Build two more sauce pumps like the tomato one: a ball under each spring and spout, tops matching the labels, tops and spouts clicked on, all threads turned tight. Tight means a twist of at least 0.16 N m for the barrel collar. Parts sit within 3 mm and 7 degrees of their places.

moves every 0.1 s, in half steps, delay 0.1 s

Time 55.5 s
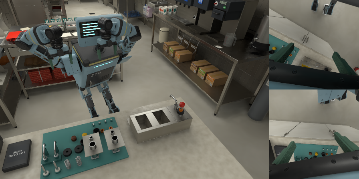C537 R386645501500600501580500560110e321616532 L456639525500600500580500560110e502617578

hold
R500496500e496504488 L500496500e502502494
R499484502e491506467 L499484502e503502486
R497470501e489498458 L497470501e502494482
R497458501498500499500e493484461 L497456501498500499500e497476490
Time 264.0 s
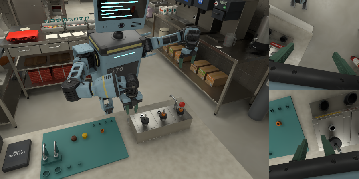C537 R494688437501600500594500534039e417642431 L596656531500600500585500553110e605628604

R404552496
R406554496
R406556494
R406558494e409512529
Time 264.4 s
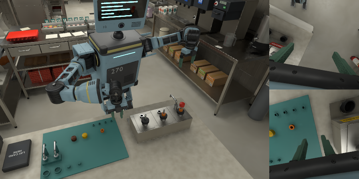C537 R473700436500600500594500534039e395647435 L596656531500600500585500553110e605628604

R413558495
R423554496
R439548498
R458536498
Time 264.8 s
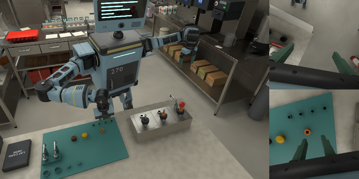C537 R456712435500600500594500534039e379649442 L596656531500600500585500553110e605628604

R477524498
R492514499
R496506499
R498502499
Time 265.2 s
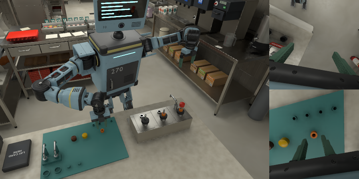C537 R453715435500600500594500535039e377650444 L596656531500600500585500553110e605628604

hold
hold
R502514501499500502494
R502530501
R500536500
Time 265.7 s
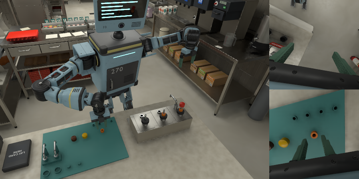C537 R453717435499600500594501535033e377651443 L596656531500600500585500553110e605628604

R500532500
R500528500
R500520500
R500510500
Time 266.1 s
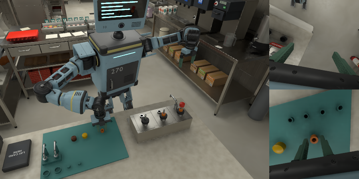C537 R453724435499600500594501534033e378654443 L596656531500600500585500553110e605628603

hold
R500500500
hold
R500500500500500500467
hold
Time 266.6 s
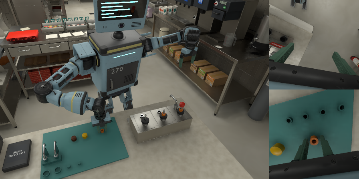C537 R453725435500600500594500534033e378654443 L596656531500600500585500553110e605628603

hold
hold
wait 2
R500490500
R502478501
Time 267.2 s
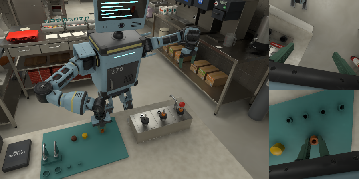C537 R453725435499600500594501534022e378654443 L596656531500600500585500553110e605628603

R511462500
R527450497
R547436493e538478477
R562430492
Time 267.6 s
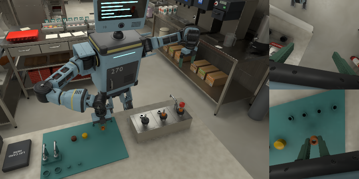C537 R457715434500600500594500534022e382651441 L596656531500600500585500553110e605627604

R573430492
R577436491
R580436490
R580438490
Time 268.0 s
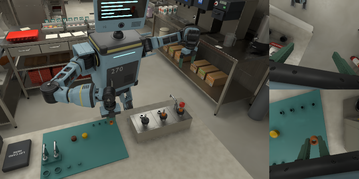C537 R473700432499600500594501534022e399646434 L596656531500600500585500553110e605627604

R582440491
R584442491501500498500e583468487
R586444490
R587446488
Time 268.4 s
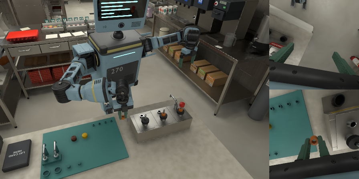C537 R492687431500600500594500534022e417640431 L596656531500600500585500553110e605628603

R589450489
R588456491
R582464491
R571476491
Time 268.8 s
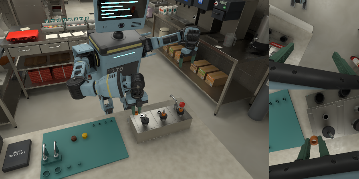C537 R511677429500600501594500534022e437635434 L596656531500600500585500553110e605627603

R551492493
R531506496
R514512496
R504510499
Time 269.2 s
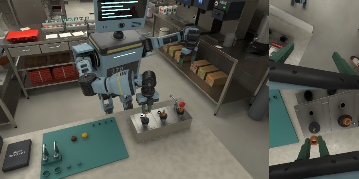C537 R521676427500600500594500534022e445635436 L596656531500600500585500553110e605628603

hold
hold
hold
R496510511
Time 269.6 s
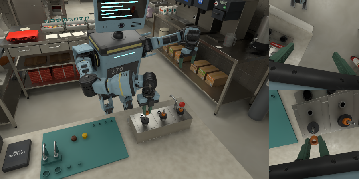C537 R521676427500600500594500534022e445635436 L596656531500600500585500553110e605628604

R492522523
R493534519e489512496
R498542506
R500544500
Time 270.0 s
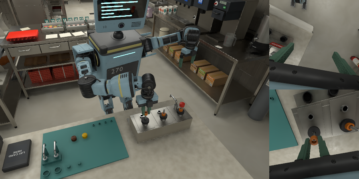C537 R520683431500600500594500534022e443638435 L596656531500600500585500553110e605627604

R501544498
R500536500
R498528499
R498516499
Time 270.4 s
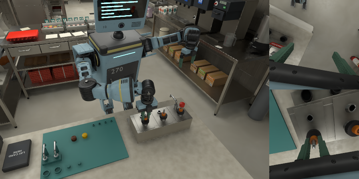C537 R520691430500600500594500534022e443642435 L596656531500600500585500553110e605627604

R500506500
hold
hold
R500500500500500500526
hold
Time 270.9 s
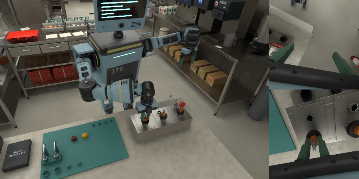C537 R520692430500600500594500534023e443643435 L596656531500600500585500553110e605627604

hold
hold
R500496500
R500480500
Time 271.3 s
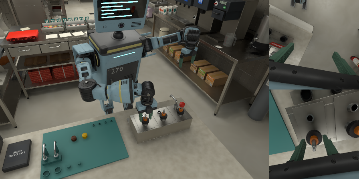C537 R520692430500600500594500534048e443642435 L596656531500600500585500553110e605627604

R500462500
R500442500
R496432501
R465440496e470466494
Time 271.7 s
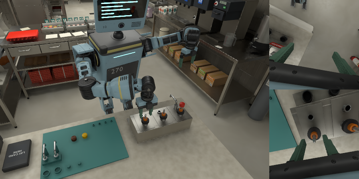C537 R520680430500600500594500534048e443637435 L596656531500600500585500553110e605627604

R431460492e433478487
R406488490e410498483
R398510489e401510486
R398526489
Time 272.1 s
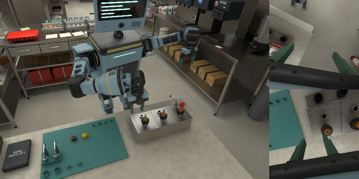C537 R501677428500600500594500534048e425636432 L596656531500600500585500553110e605628603

R400528490
R399532492
R400536490
R402536489
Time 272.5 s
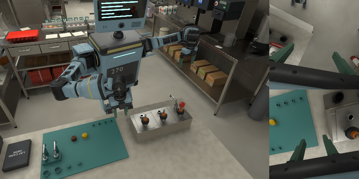C537 R479683426500600500594500534048e402640433 L596656531500600500585500553110e605628604

R402538489
R403538491e408508533
R403540491
R403540491
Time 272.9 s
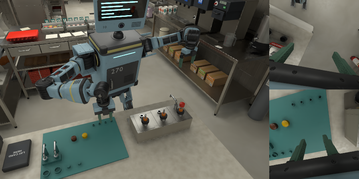C537 R458692424500600500594500534048e382643440 L596656531500600500585500553110e605628604

R403542491
R404542489
R404544489
R406544490
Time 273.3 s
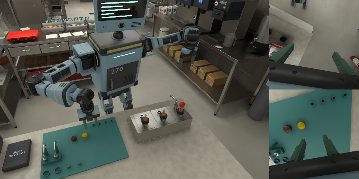C537 R436701421500600500594500534048e365645452 L596656531500600500585500553110e605628604

R406544490
R414542491
R426538493
R444528495
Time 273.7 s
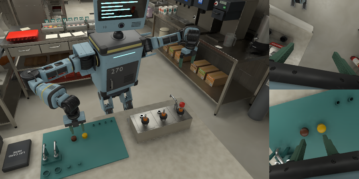C537 R418710419500600500594500535048e354643462 L596656531500600500585500553110e605628604

R465520496
R482512498
R492506499
R498502499
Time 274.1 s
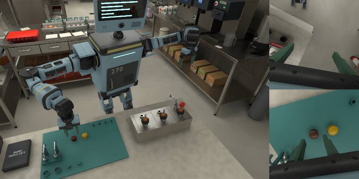C537 R413713419500600500594500534048e352643465 L596656531500600500585500553110e605628604

hold
hold
R500516500500500500494
R501534498
R500542500
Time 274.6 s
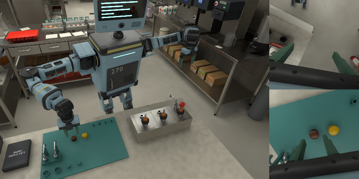C537 R413716419500600500594500534042e353643464 L596656531500600500585500553110e605628604

R500540500
R500532500
R500522500
R500512500
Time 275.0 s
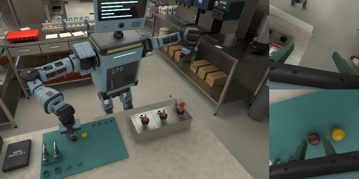C537 R413724419500600500594500534042e354645463 L596656531500600500585500553110e605628603

hold
hold
R500500500
R500500500500500500460
R500500500500500500460
R500500500500500500460
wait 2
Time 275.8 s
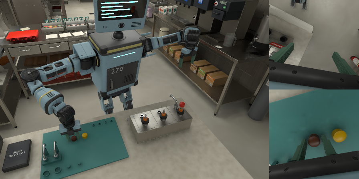C537 R413725419500600500594500534042e354645463 L596656531500600500585500553110e605628604

hold
R500500500499502502468
hold
R500500500500500500500
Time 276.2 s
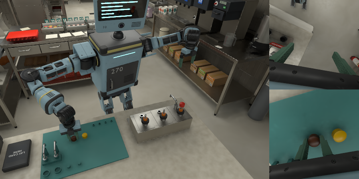C537 R413725419499600500594501534031e354645463 L596656531500600500585500553110e605628604

hold
hold
hold
R500490500
R504478501
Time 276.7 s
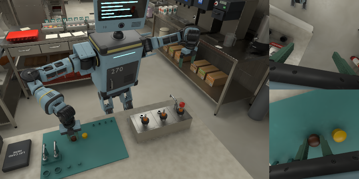C537 R413724419500600500594500534031e354645463 L596656531500600500585500553110e605628603

R520464503
R538454505
R563446508
R583442510
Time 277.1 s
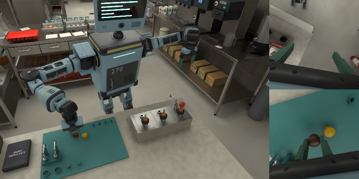C537 R421714420500600500594500534031e356645460 L596656531500600500585500553110e605628603

R592444509e547502451
R594448510e557496446
R595450513
R597456513
